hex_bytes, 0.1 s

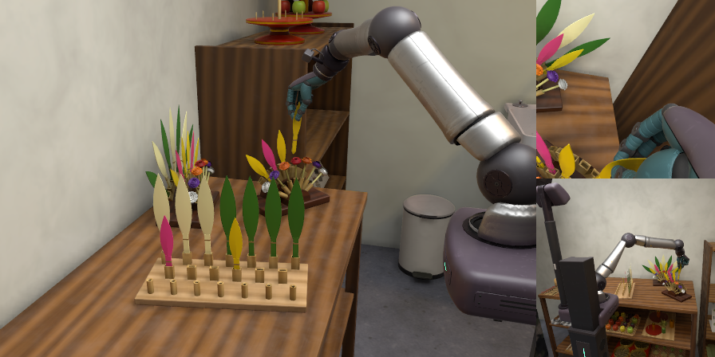R 80 359 1440, -13 98 -13, -68 0 73, 0, tips 17 43 123, 21 56 123, 4 53 121, -10 40 67, -22 39 60. Base. Camera 619, 0 35 94, 100 1 0

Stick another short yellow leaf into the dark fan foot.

7FD7FC8277EB8057DFFFF800800800800800800800800800800800800800800800800800800
